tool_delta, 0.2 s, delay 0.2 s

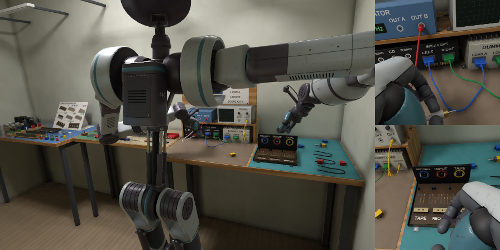R 431 338 1067, -59 81 8, 54 31 79, 9, tips 24 38 133, 26 80 135, 9 55 93. L 62 450 1444, 38 92 -11, -16 -5 -99, 0, tips 25 -43 133, 27 -69 135, 9 -56 79. Base. Camera 1383, -1 24 97, 100 6 0

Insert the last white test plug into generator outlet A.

R500500500500500500499t500500500i500500500m500500500 L513489440517501448500t502482491i503516491m500500500 B500500500
